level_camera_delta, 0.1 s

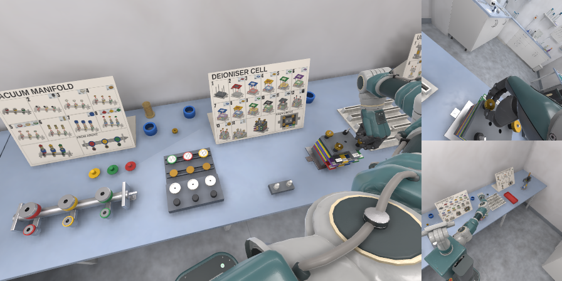R 551 581 399, 1 100 0, 31 0 -95, 17, tips 14 28 124, 24 60 125, 6 59 125, -10 42 56, -22 41 51. Base. Head -27 55. Camera 714, 0 82 57, 100 0 0

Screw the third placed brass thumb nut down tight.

R500501502501498500501t500499500i500501500m500501500r500500500l500500500 B500500500
